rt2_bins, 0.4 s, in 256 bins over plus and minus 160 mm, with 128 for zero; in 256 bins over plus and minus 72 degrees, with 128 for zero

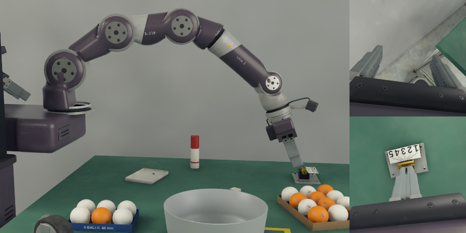R 171 -780 49, 0 -36 -93, -100 0 0, 2. L 352 98 192, 50 -62 -61, -75 -66 5, 94. Base. Camera -1092 -669 365, 97 17 -16, 17 -99 0

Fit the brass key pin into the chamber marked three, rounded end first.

0 129 124 125 128 128 128 241 128 128 128 128 128 128 0 128 128 128
